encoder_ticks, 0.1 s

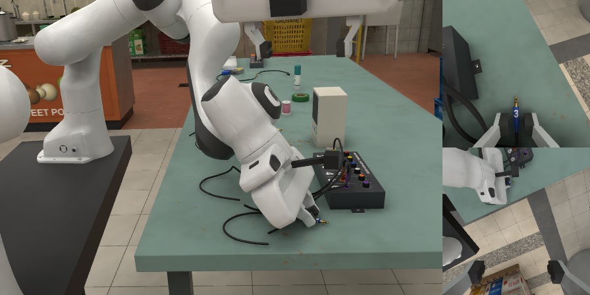R joints -64 -33 50 130 33 71 91, 527 -383 336, 11 9 -99, 87 -49 5, 80. L joints 16 64 43 82 -99 37 -96, 590 -221 16, 56 -26 -79, -42 -91 0, 18. Camera 405 -872 407, 4 93 -36, 100 -6 -4
1317,1675,2619,3522,2427,2858,3082,80,2226,2776,2537,2984,921,2468,957,18

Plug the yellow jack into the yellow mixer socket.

1317,1675,2619,3522,2427,2858,3082,80,2223,2764,2540,2996,925,2470,959,18
